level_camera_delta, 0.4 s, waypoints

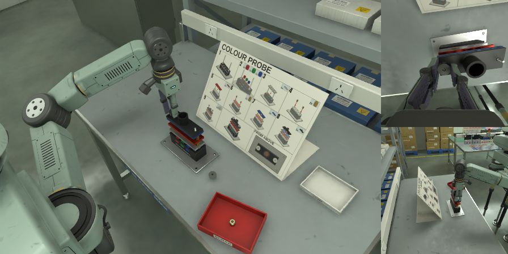R -136 662 724, 0 100 0, 54 0 -84, 23. Base. Camera 820, -8 72 69, 99 11 0

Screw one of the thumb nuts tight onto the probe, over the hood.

R499500501500500500510 B500500500
